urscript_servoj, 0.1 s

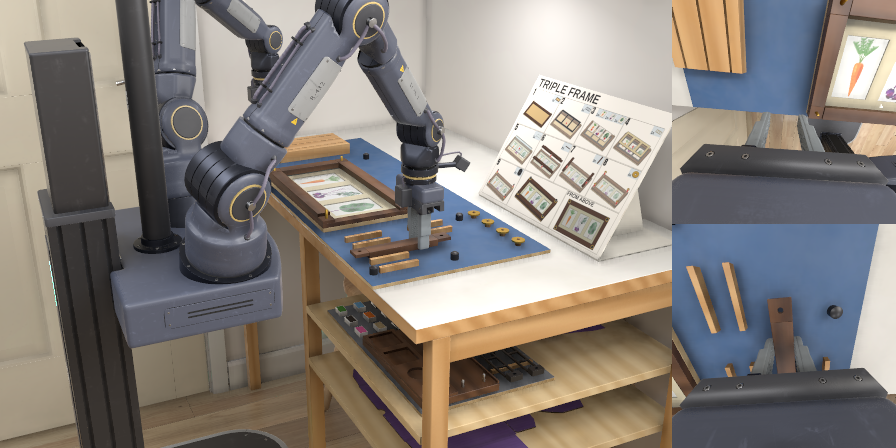R joints -16 40 -6 105 -24 41 30, 450 -128 30, 0 0 -100, 0 -100 0, 27. L joints 16 10 -21 106 -15 53 -28, 342 450 121, 0 0 -100, 0 -100 0, 39. Torso joints 474. Camera -257 -1450 653, 35 86 -37, 92 -38 -3
servoj([-0.2845, 0.7045, -0.1127, 1.8343, -0.4167, 0.7178, 0.5228]) # right
rq_move(192) # right
servoj([0.2792, 0.1818, -0.3658, 1.8467, -0.2669, 0.9298, -0.4903]) # left
rq_move(165) # left
set_torso([0.474])

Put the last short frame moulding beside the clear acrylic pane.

servoj([-0.3101, 0.6289, -0.0947, 1.8132, -0.3922, 0.8224, 0.5129]) # right
rq_move(254) # right
